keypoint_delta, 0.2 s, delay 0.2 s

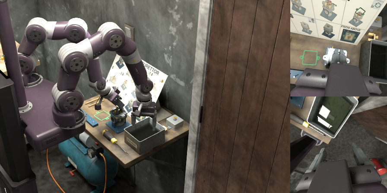R -1 1072 1380, 1 100 0, 99 0 -10, 79. L -120 1130 1633, 45 82 37, 63 1 -78, 4. Base. Camera 1255, 0 55 83, 100 0 0

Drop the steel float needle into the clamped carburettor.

R500500500500500500500500500 L500503500503499496498499503 B500500500
